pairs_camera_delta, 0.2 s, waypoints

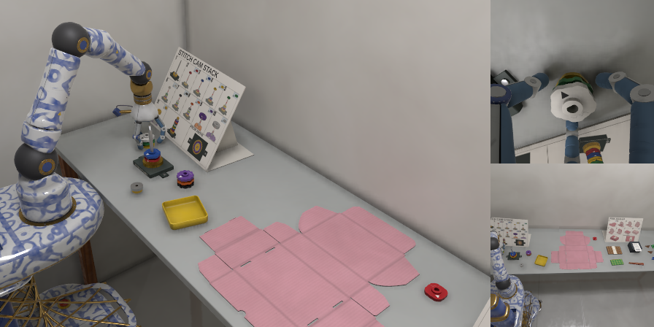R -343 -81 1820, -2 85 53, 36 -49 79, 67, tips 0 -41 147, 36 21 147, -36 20 147. Base. Camera 1719, 2 -84 -54

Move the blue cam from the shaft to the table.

position x=+1 y=-18 z=-13 rotation rx=+0.3 ry=+0.2 rz=+0.2 grip=+4 thumb thumb_x=+0 thumb_y=-3 thumb_z=+0 index index_x=+2 index_y=+1 index_z=+0 middle middle_x=-2 middle_y=+1 middle_z=+0
